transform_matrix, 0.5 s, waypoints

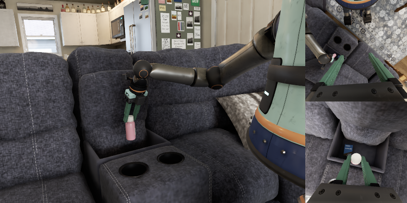R 579 -339 722, 39 -28 -88, -59 -81 -1, 31. L 409 -44 1103, 0 0 -100, 0 100 0, 80. Camera 232 457 959, 29 -94 -19, -96 -28 -5
right matrix: 0.710 -0.586 0.389 0.579 -0.518 -0.810 -0.275 -0.339 0.477 -0.006 -0.879 0.722; gripper: 0.031
left matrix: -1.000 -0.001 0.000 0.409 -0.001 1.000 0.000 -0.044 0.000 0.000 -1.000 1.103; gripper: 0.080

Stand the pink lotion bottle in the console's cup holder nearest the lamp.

right matrix: 0.850 -0.249 0.464 0.504 -0.225 -0.968 -0.108 -0.176 0.476 -0.013 -0.879 0.686; gripper: 0.027
